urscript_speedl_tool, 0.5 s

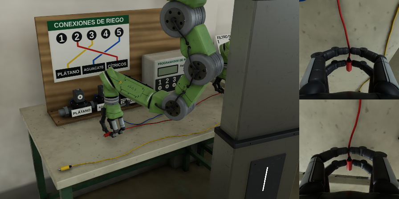R 421 670 1622, -1 100 0, -64 0 77, 0, tips 18 -8 129, 18 7 130, -18 13 132, -18 -13 132. L -150 670 1149, 0 100 0, 64 0 -77, 0, tips 18 8 130, 18 -8 129, -18 -13 132, -18 13 132. Base. Camera 704, 0 40 92, 100 -1 0

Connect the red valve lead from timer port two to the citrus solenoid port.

speedl(in_tool([0.003, 0.001, -0.004, 0.00, 0.00, -0.03]), a=5) # right
rq_move(246) # right
set_thumb([0.000, -0.003, 0.002]) # right
set_index([0.000, 0.007, 0.002]) # right
set_middle([0.000, 0.005, 0.002]) # right
set_ring([0.000, -0.005, 0.001]) # right
speedl(in_tool([0.002, -0.001, -0.004, 0.00, 0.01, 0.03]), a=5) # left
rq_move(250) # left
set_thumb([0.000, 0.006, 0.002]) # left
set_index([0.000, -0.004, 0.001]) # left
set_middle([0.000, -0.004, 0.001]) # left
set_ring([0.000, 0.005, 0.001]) # left
set_base([0.000, 0.000, 0.000])
